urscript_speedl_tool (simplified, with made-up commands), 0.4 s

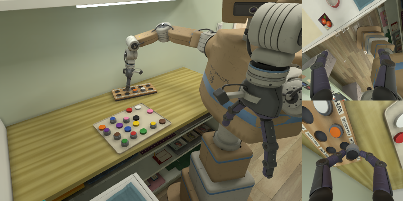R -175 577 1120, -17 99 -1, -1 -1 -100, 31, tips 0 -24 146, 0 24 146. L 193 291 292, 0 100 0, -17 0 98, 126, tips 0 75 146, 0 -74 147. Base. Camera 661, -2 52 85, 100 3 0

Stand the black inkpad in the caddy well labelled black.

right: speedl(in_tool([-0.019, -0.065, 0.069, 0.00, 0.00, 0.00]), a=5)
right: rq_move(221)
right: set_thumb([0.000, 0.000, 0.000])
right: set_index([0.000, 0.000, 0.000])
left: speedl(in_tool([0.000, 0.001, 0.000, 0.00, 0.00, 0.00]), a=5)
left: rq_move(0)
left: set_thumb([0.000, 0.000, 0.000])
left: set_index([0.000, 0.000, 0.000])
set_base([0.000, 0.000, 0.000])
